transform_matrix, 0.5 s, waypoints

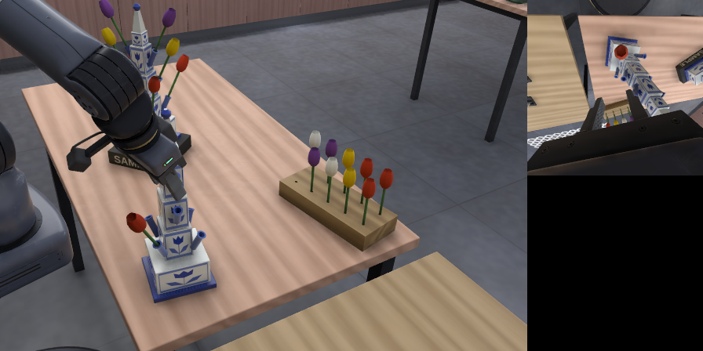R 242 -314 290, 41 12 -91, -5 99 11, 41. Base. Camera -129 -887 759, 59 58 -56, 72 -70 3
matrix: -0.913 -0.048 0.406 0.242 0.001 0.993 0.120 -0.314 -0.409 0.110 -0.906 0.290; gripper: 0.041
base: 0.000 0.000 0.000

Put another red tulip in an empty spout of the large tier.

matrix: -0.803 0.501 0.323 0.440 0.467 0.866 -0.180 -0.354 -0.370 0.006 -0.929 0.270
